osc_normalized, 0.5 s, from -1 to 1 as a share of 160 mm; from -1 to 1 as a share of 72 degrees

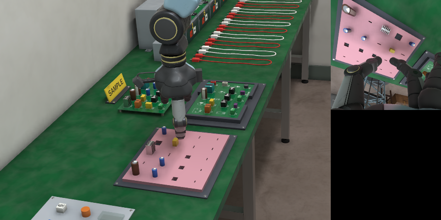R 553 298 69, 3 -4 -100, 56 -82 5, 20, tips 0 -23 176, 30 124 157, 0 20 179, -30 125 157. Camera -110 1329 736, 50 -74 -45, -85 -52 -9

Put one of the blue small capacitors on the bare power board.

[0.034, 0.463, -0.068, -0.006, -0.005, 0.087, 0.73, 0.000, 0.000, 0.000, 0.000, 0.000, 0.000, 0.000, 0.000, 0.000, 0.000, 0.000, 0.000]
